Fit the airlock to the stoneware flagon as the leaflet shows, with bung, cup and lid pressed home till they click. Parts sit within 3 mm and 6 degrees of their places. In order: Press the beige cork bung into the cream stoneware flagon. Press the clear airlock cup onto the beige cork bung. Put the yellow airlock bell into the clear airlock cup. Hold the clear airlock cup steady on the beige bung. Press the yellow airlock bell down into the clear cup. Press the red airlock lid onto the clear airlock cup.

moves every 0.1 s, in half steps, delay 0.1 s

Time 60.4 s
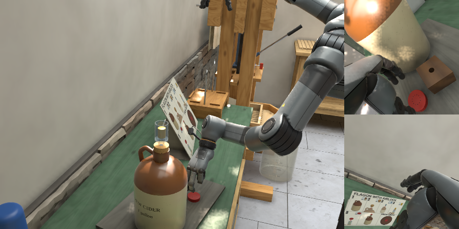C524 R544541594500600501417500556096t517487622i529606623m506607625r482607621e630527629 L525688506501600500548499588060t517491624i527415625m506415625r487460567e577610453

hold
L500514500
L502528501499498502500
L501536503
L501538503
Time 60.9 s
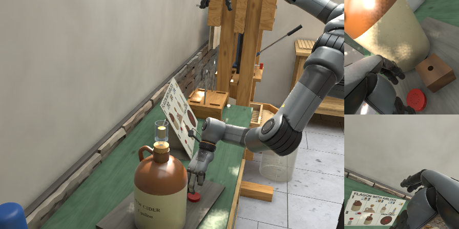C524 R544541594500600501417500556096t517487622i529606623m506607625r482607621e630527629 L525692506500600500547500588060t517492624i527415625m506415625r487460567e577611454

L500538500
L502536501
L500530500
L500522500
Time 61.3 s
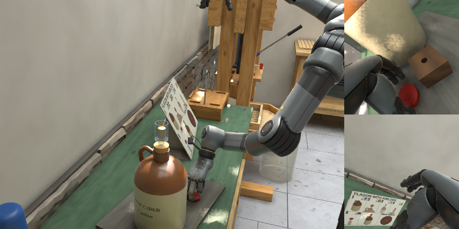C524 R544541594500600501417500556096t517487622i529606623m506607625r482607621e630527629 L525700506500600500547500588060t517492624i527415625m506415625r487460567e578614458

L500512500
hold
hold
Lt500498500i500503500m500503500
Lt500493500i499509500m500508500
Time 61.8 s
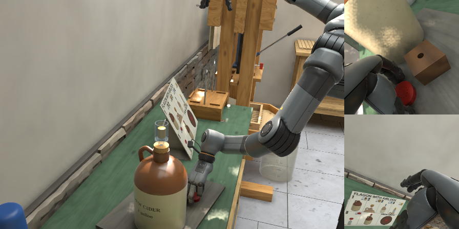C524 R544541594500600501417500556096t517487622i529606623m506607625r482607621e630527629 L525703506500600500547500588060t517492624i527415625m506415625r487460567e579615459

Lt500489500i499512500m500512500
Lt500489500i499512500m500512500
Lt500490500i499507500m500507500
Lt500495499i500502500m500502499
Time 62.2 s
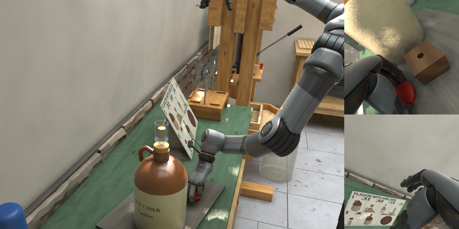C524 R544541594500600501417500556096t517487622i529606623m506607625r482607621e630527629 L525703506500600500547500588043t517485624i526425625m506425625r487460567e579615459

Lt501481496i499507498m500507497r500500498
Lt503469492i499513497m500513495r500500497
Lt503466491i499516496m500515495
Lt503465490i498519495m500518494r500500497
Lr500500497
